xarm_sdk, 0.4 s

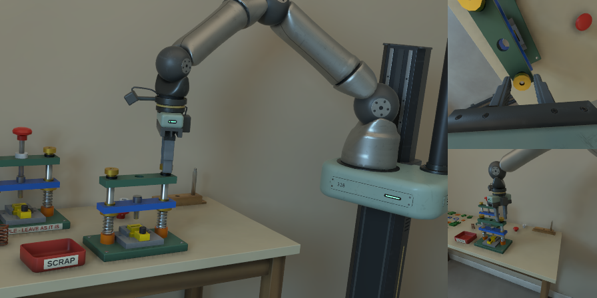R 568 -251 984, -1 0 -100, -69 -73 0, 39. Base. Camera 1640 654 1304, -80 -56 -19, -59 80 9
arm.set_servo_cartesian([568.1, -250.8, 984.1, 179.8, 0.3, -43.4])
arm.set_gripper_position(298)
base.move(0.0, 0.0, 0.0)

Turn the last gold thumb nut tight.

arm.set_servo_cartesian([568.0, -250.9, 983.7, 179.8, 0.4, -72.2])
arm.set_gripper_position(0)
